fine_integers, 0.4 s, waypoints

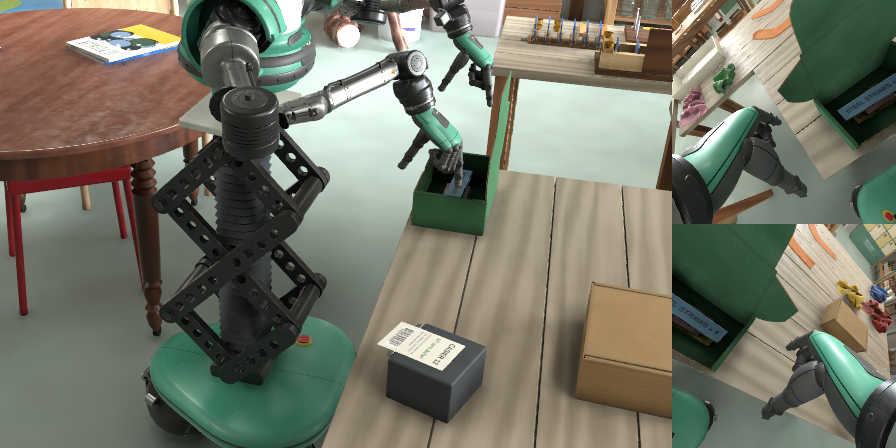R 435 -202 968, -20 0 -98, 98 1 -20, 68, tips 15 -10 124, 15 103 125, 6 44 74, -10 40 66, -21 39 60. L 438 218 980, -16 -8 -98, -98 9 16, 72, tips 15 12 123, 15 -105 124, 6 -44 74, -10 -40 67, -21 -39 60. Base. Camera 669 -1776 1710, -23 85 -48, 96 27 3
43504,-20158,96833,-21106,-21236,2156,6835,1495,-1002,12371,1480,10276,12462,624,4391,7421,-1013,4015,6601,-2097,3915,6010,43844,21810,98037,20077,-21834,-779,7190,1528,1239,12293,1548,-10520,12390,601,-4381,7411,-963,-3968,6660,-2114,-3881,5960,0,0,0

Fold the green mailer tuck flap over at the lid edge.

43849,-16028,95625,-20914,-21735,1898,6128,1511,-453,12441,1485,9763,12531,602,4397,7442,-975,3972,6624,-2060,3923,6020,45835,20359,99689,17707,-23085,2678,6579,1528,739,12493,1548,-10170,12490,600,-4379,7400,-970,-3976,6648,-2068,-3888,6007,-2,12,-3
